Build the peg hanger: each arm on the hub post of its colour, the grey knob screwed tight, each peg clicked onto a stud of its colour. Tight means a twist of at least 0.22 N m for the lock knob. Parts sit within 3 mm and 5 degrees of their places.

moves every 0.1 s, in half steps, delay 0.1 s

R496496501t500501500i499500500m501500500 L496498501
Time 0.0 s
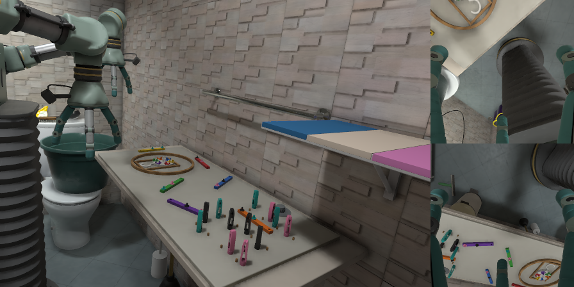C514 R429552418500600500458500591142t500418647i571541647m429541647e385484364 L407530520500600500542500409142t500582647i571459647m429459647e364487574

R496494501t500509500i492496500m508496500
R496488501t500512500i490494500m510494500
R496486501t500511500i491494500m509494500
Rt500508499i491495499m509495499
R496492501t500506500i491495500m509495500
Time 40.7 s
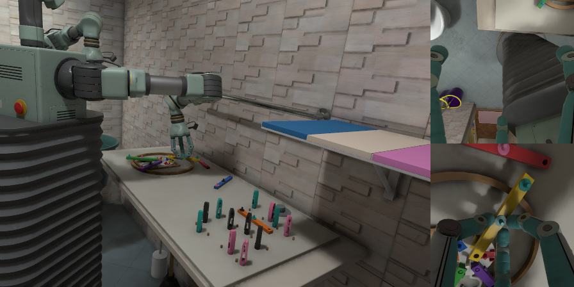C514 R475597555525597492516488402016t500480646i513508646m490507647e495517502 L373530559500600500593500464142t500582647i571459647m429459647e316491593

R498498499
Ri501498500m501495499
hold
hold
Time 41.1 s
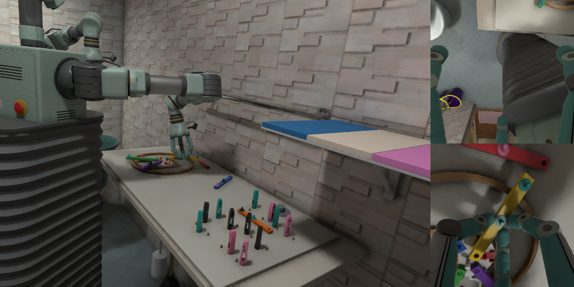C514 R475597555526596492516488402016t500480647i513508646m489507647e495517503 L373530559500600500593500464142t500582647i571459647m429459647e316491593

R498500499
R498502499
R497506497
R497510497500500502500
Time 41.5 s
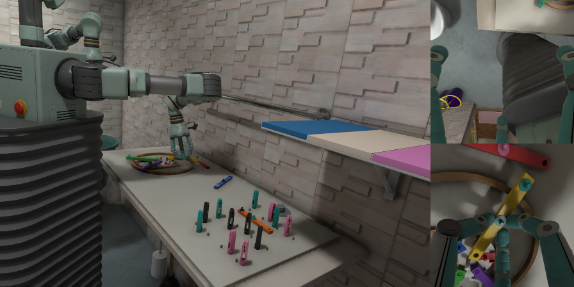C514 R475598555526596492516488402016t500480647i513508646m489507647e495518503 L373530559500600500593500464142t500582647i571459647m429459647e316491593

R498516499
R498518499
R498514499
hold
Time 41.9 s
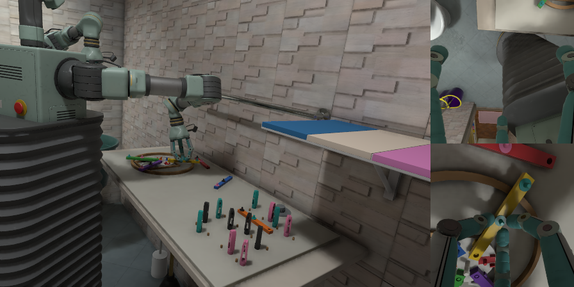C514 R475600555525597492516488402016t500480647i513508646m489507647e495519503 L373530559500600500593500464142t500582647i571459647m429459647e316491593

hold
hold
R498496499t500503499m501497499
R498494499t500501500i500499500m500499500
R498492499t500499500i501500500m499500500
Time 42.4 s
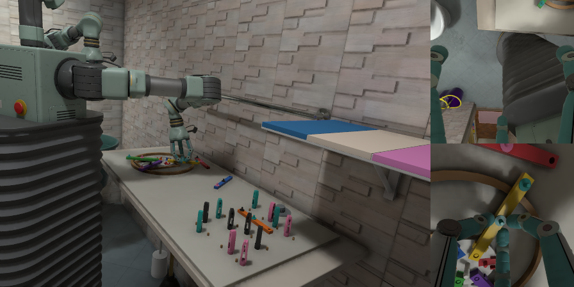C514 R475601555525597492516488402016t500479647i513507646m489507647e495520503 L373530559500600500593500464142t500582647i571459647m429459647e316491593

R498490499t500498500i502501500m498501500
R498476499t500497500i503502500m497502500
R500460498500498500500t500496500i504503500m496502500
R508444490498492500500t500493500i509505501m488506500
